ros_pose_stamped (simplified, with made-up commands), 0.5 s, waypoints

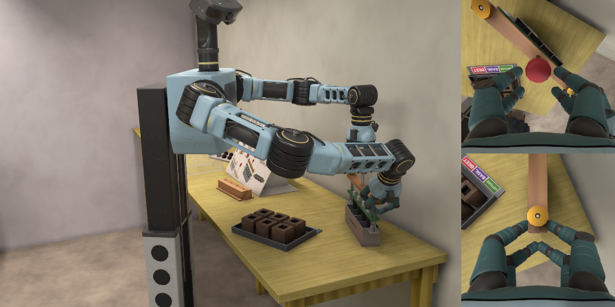R 547 -70 149, -10 56 -82, 98 17 0, 21, tips 18 -19 130, 19 18 130, -19 5 125, -19 -5 125. L 509 59 232, -1 0 -100, 79 -62 0, 46, tips 19 31 131, 19 -31 131, -19 -31 131, -19 31 131. Base. Camera 349 -1328 622, -17 96 -24, 99 17 -4
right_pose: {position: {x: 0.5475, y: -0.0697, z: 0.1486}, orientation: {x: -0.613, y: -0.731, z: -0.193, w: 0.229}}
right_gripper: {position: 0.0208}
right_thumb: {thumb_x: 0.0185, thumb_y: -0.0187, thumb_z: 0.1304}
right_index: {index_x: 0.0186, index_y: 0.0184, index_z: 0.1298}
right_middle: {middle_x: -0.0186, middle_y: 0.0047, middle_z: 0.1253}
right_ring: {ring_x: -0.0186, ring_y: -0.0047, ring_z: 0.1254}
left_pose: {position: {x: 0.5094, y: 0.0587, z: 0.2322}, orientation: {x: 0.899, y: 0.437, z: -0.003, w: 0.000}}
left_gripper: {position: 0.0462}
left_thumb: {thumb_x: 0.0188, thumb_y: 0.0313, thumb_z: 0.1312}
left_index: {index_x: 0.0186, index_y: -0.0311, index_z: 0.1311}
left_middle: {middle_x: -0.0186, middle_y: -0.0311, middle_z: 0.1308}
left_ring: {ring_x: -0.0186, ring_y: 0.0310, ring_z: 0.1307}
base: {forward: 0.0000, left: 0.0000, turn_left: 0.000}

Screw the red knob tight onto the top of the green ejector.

right_pose: {position: {x: 0.5476, y: -0.0698, z: 0.1487}, orientation: {x: -0.614, y: -0.730, z: -0.195, w: 0.228}}
right_gripper: {position: 0.0064}
right_thumb: {thumb_x: 0.0187, thumb_y: 0.0115, thumb_z: 0.1161}
right_index: {index_x: 0.0206, index_y: -0.0268, index_z: 0.0938}
right_middle: {middle_x: -0.0186, middle_y: -0.0240, middle_z: 0.1021}
right_ring: {ring_x: -0.0186, ring_y: 0.0239, ring_z: 0.1022}
left_pose: {position: {x: 0.5099, y: 0.0585, z: 0.2320}, orientation: {x: 0.899, y: 0.437, z: -0.003, w: 0.000}}
left_gripper: {position: 0.0336}
left_thumb: {thumb_x: 0.0188, thumb_y: 0.0241, thumb_z: 0.1312}
left_index: {index_x: 0.0186, index_y: -0.0243, index_z: 0.1312}
left_middle: {middle_x: -0.0186, middle_y: -0.0231, middle_z: 0.1308}
left_ring: {ring_x: -0.0186, ring_y: 0.0235, ring_z: 0.1307}
